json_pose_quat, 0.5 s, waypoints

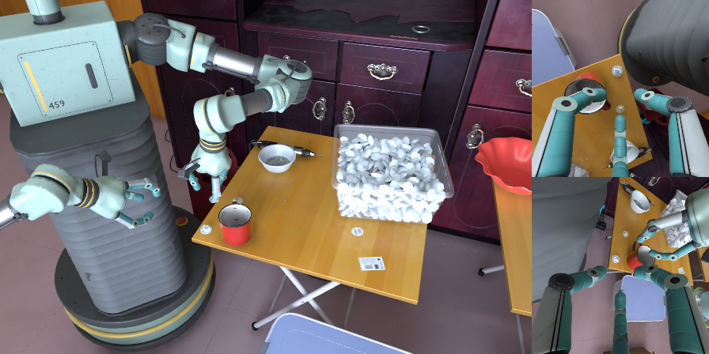R 323 86 743, -28 69 -67, 88 46 11, 46, tips 0 -31 147, 27 16 147, -27 16 147. L 302 244 707, -17 -12 -98, -53 -82 19, 46, tips 0 31 147, 27 -15 147, -26 -15 146. Camera 1108 68 1410, -71 29 -64, 41 91 -3
{"right": {"position": [0.323, 0.086, 0.743], "rotation": [0.320, -0.453, -0.793, -0.253], "gripper": 0.046, "thumb": [0.000, -0.031, 0.147], "index": [0.027, 0.016, 0.147], "middle": [-0.027, 0.016, 0.147]}, "left": {"position": [0.302, 0.244, 0.707], "rotation": [0.080, 0.953, -0.286, -0.065], "gripper": 0.046, "thumb": [0.000, 0.031, 0.147], "index": [0.027, -0.015, 0.147], "middle": [-0.026, -0.015, 0.146]}}

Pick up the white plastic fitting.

{"right": {"position": [0.301, 0.176, 0.710], "rotation": [0.104, -0.387, -0.913, -0.084]}, "left": {"position": [0.326, 0.307, 0.733], "rotation": [0.262, 0.939, -0.083, -0.205], "index": [0.026, -0.015, 0.147]}}
